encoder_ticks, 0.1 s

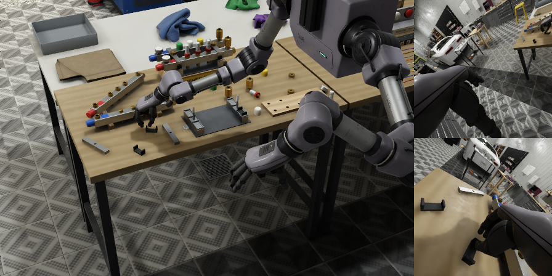R joints 4 22 71 5 -37 26, 490 -495 38, 6 -3 -100, 92 -40 7, 14, tips 15 33 124, 22 63 125, 5 63 125, -11 40 66, -27 38 59. L joints 23 63 119 80 -86 -3, 480 400 458, 0 0 -100, -82 57 0, 96, tips 15 12 123, 26 -105 124, 5 -106 125, -16 -106 122, -40 -102 103. Torso joints 704. Base. Camera 984 1223 1335, -32 -72 -61, -91 41 -1
2091,2299,2852,2105,1622,2348,14,15,33,124,22,63,125,5,63,125,-11,40,66,-27,38,59,2310,2761,3401,2960,1067,2010,96,15,12,123,26,-105,124,5,-106,125,-16,-106,122,-40,-102,103,704,0,0,2048

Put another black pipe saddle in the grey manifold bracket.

2100,2291,2819,2098,1646,2344,9,15,37,122,22,60,124,5,61,124,-11,40,65,-27,37,59,2309,2761,3401,2960,1068,2010,96,15,12,123,26,-105,124,5,-106,125,-16,-106,122,-40,-102,103,704,0,0,2048
